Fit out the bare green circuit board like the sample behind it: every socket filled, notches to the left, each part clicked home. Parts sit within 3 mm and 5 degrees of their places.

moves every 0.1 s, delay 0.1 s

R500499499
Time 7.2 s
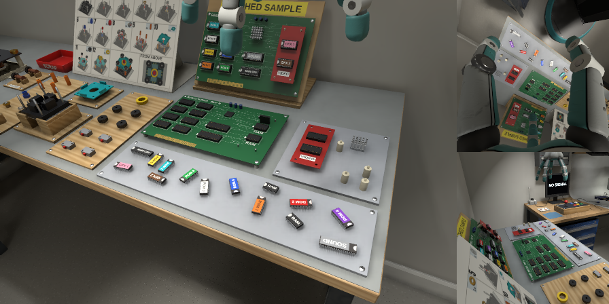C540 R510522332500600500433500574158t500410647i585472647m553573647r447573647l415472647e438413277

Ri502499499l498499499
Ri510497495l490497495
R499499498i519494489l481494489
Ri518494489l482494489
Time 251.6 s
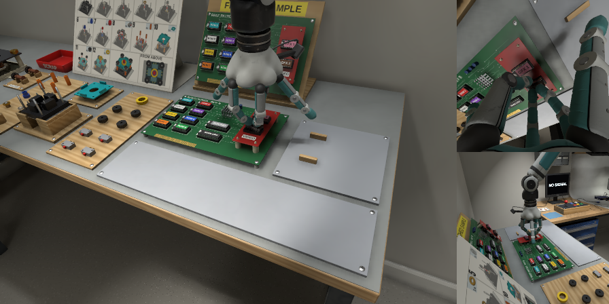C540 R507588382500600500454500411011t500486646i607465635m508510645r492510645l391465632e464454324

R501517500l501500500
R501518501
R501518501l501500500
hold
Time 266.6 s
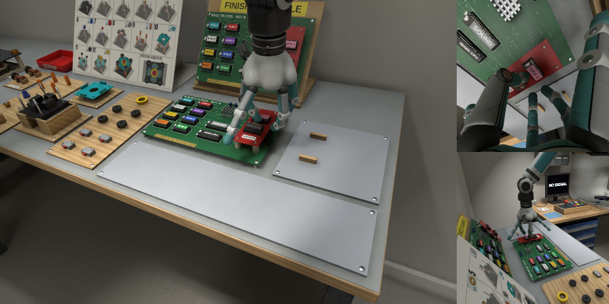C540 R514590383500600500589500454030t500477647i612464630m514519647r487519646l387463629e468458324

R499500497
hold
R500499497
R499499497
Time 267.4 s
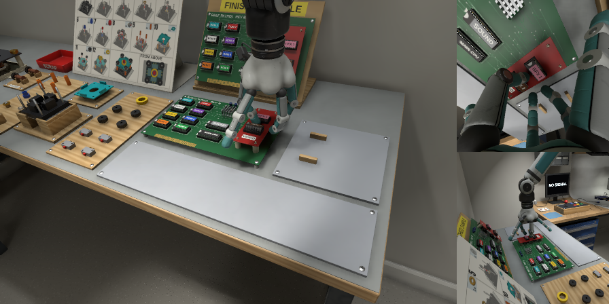C540 R514591381500600500589500454030t500477647i612464630m514519647r487519646l387463629e468457324

R499497497t500500499
R499497497
R500497497
hold
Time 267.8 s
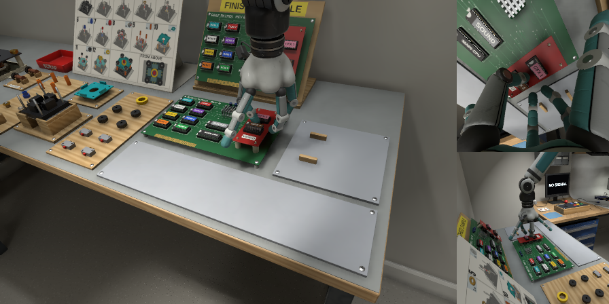C540 R513590381500600500589500454030t500477646i612464630m514519647r487519646l387463629e467456323

hold
R499499498
hold
hold
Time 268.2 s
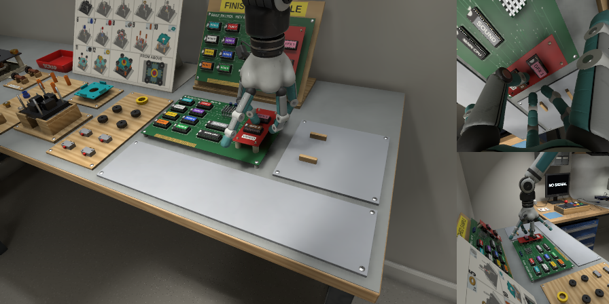C540 R513590380500600500589500454030t500477646i612464630m514519647r487519646l387463629e467456323

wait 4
R500498499t500501501m498498500r501499500
R501498500t500501500m498498499
R501495501t500504498i499500501m497496498r503496498l503501503
R501493500500499500500t500501500i501500499m499499500r500499500l499500500
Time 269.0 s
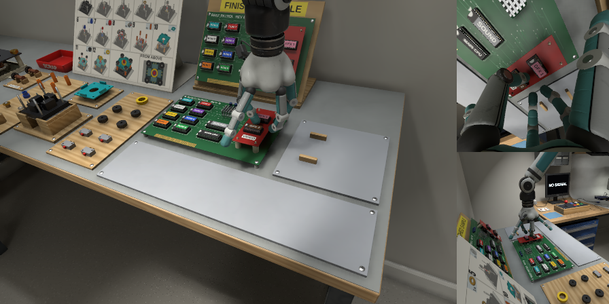C540 R513589381500600500589500454026t500478646i612464630m512517646r488517646l388463630e467456323

R500488500500495500500t500503499i500500499m498498499r501498499l501500501
R498486498500489500500t500505498i498501502m497496498r502497498l503501503
R496489497500474500500t500499500i502499498m501500500r500501500l500500499
R495495497500460500500t500498501m502502501r499502501
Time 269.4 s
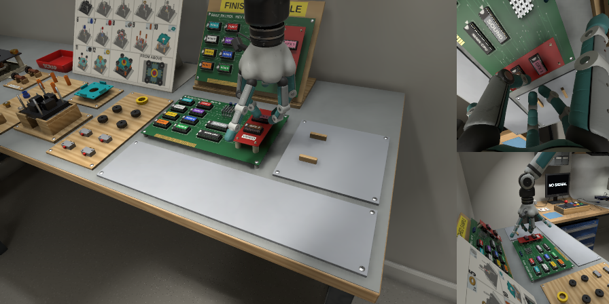C540 R513585381500600500594500467020t500482644i609465633m510514645r489515645l390464632e466453322

R494499497500452501500t500497502l496499497
R494500497500450501500r499501501l498499498
R494499496500449500500l497499497
R494499496500450500500
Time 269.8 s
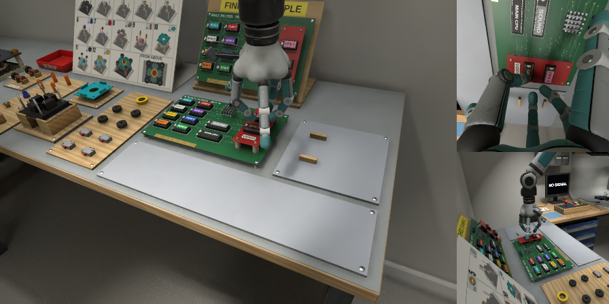C540 R510585380500600499589500546026t500479646i612464630m512517646r488517646l389464630e465451322

R494499497500455500500
R495499497500463500500
R497502497500474500500
R498504498500484500500
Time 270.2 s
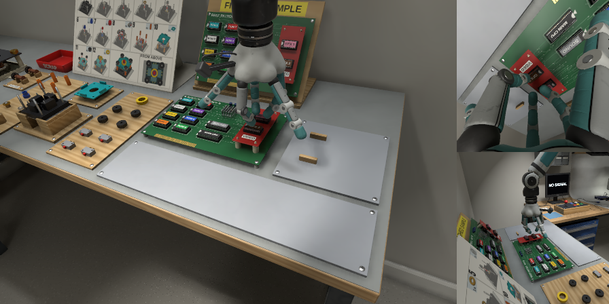C540 R508585379500600499551500586026t500479646i612463630m512517646r488517646l387463629e464450322

R499503498500493500500
hold
hold
R500499499
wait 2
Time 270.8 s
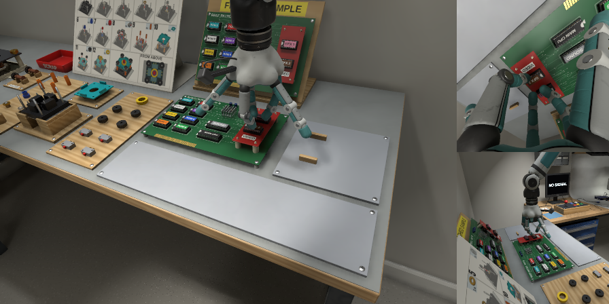C540 R508586379500600499546500589026t500479646i612464630m512517646r488517646l387463629e464451322

hold
R498499497t500503500m498498500r502498500
R497500496t500505500m497497500r502496500
R496500495m497497500r502496500
R496500495t500504500m497496500r503496500
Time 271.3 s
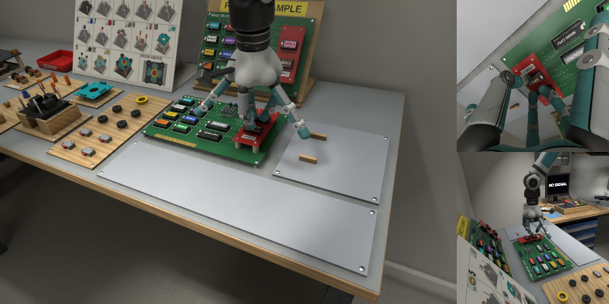C540 R507586378500600499546500589019t500483646i612464630m510514646r489514646l387463629e464450322

R496500495t500501499i501500499m500499499r501499499
R496501496t500502499i499500500m499499499r501499499l503501503
R498502497t500501500i501500499m499499500r501499500l499500500
R499503498t500501500i501500499m499499500r501499500l501500501
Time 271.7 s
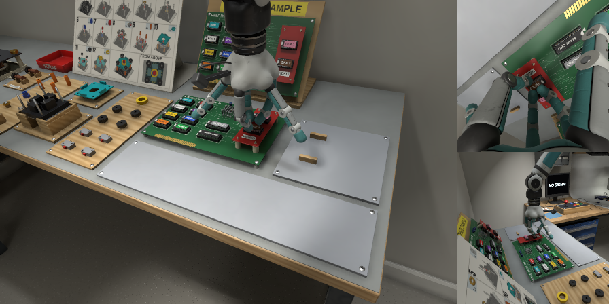C540 R505587377500600499546500589014t500486646i609464633m509513646r491513646l388464630e463450322

R499504498i501500499l501500501
R499504498t500501500l502501502
R499506497i500500499l502501502
R499509496l502501502
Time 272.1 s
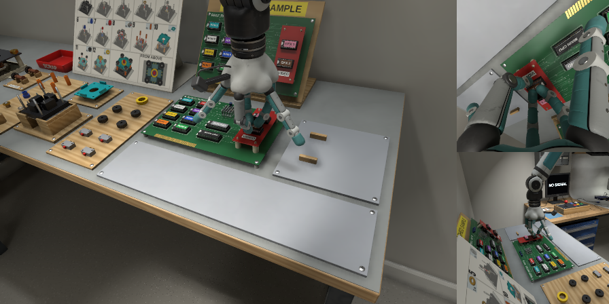C540 R505589377501600500546500589012t500486646i607465635m508511645r491511645l390464631e463450322

R498512494500499501500
R497514493i503499497
R497514493
Ri504499497
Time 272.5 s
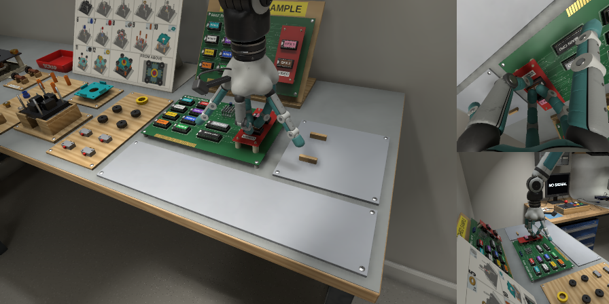C540 R505589378501600502545498589010t500487646i605466636m509510644r491510644l391465633e464451322

hold
hold
hold
R496504492t500497500m501505503r498505503
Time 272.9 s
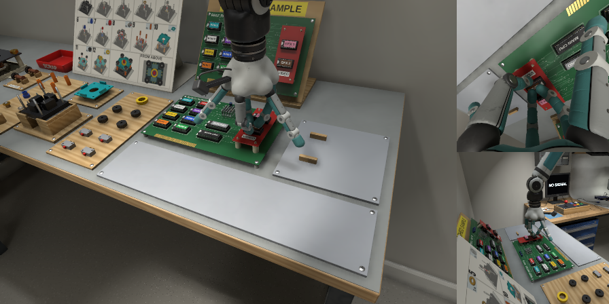C540 R506589378501600502545498589010t500487646i608465633m509509644r491509644l391465633e464451322

R496493492t500484502i502499498m509515504r491515504l499499499
R495476491t500470502i504499496m518524503r483524503l497499497
R492459489t500469500m519525501r482525501
R482459478l497499497
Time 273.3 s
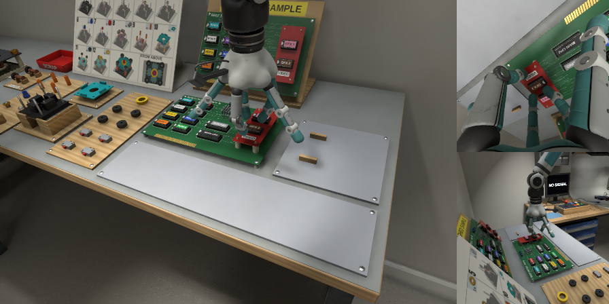C540 R503580374500600500545500589061t500460648i609465633m523531648r478531648l390464632e460443318

R472468467r493509499l496499497
R467477461
R467483460l498499498
R471487464
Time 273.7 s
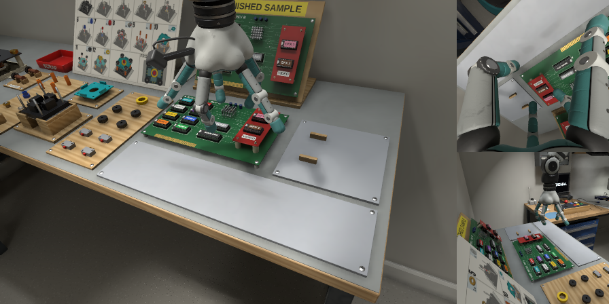C540 R489569360500600500545499589082t500451647i609465633m529540647r471539647l387463629e451428307

R476489471
R483492479
R488494485
R494497492
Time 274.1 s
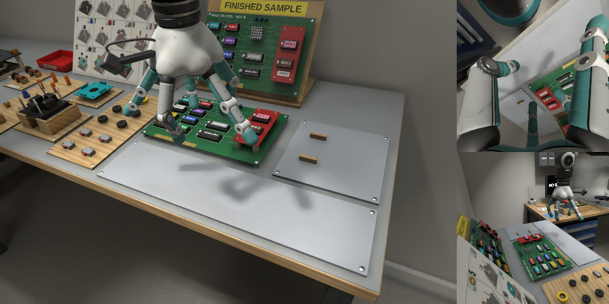C540 R481566350500600500545500589082t500451647i609465633m529540647r471540647l387463629e445422300

hold
hold
hold
hold
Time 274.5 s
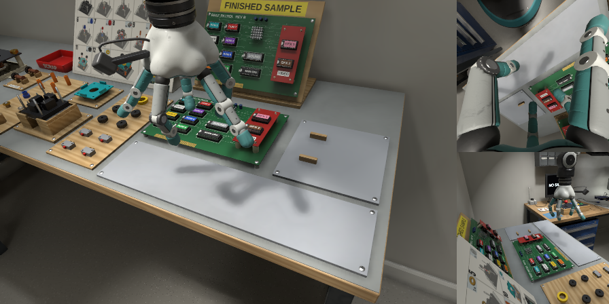C540 R480566350500600500545500589082t500451647i609465633m529540647r471540647l387463629e445422300

R500499498
hold
hold
hold
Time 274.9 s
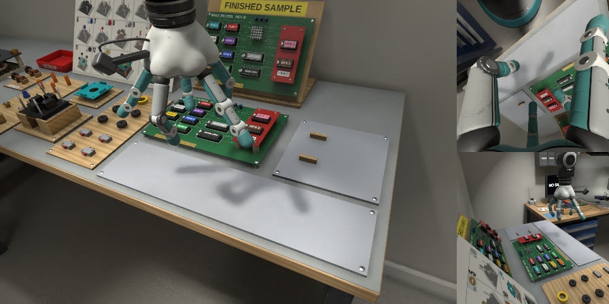C540 R480566350500600500545500589082t500451647i609465633m529540647r471540647l387463629e445422299

hold
hold
hold
hold
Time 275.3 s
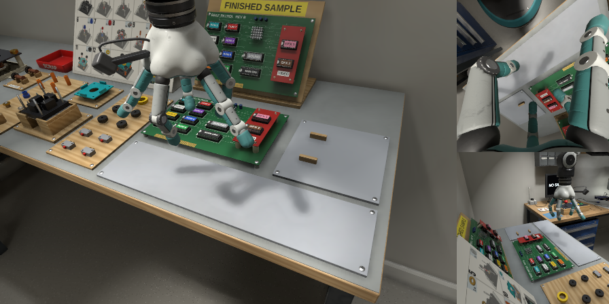C540 R480566350500600500545500589082t500451647i609465633m529540647r471540647l387463629e445422299

done
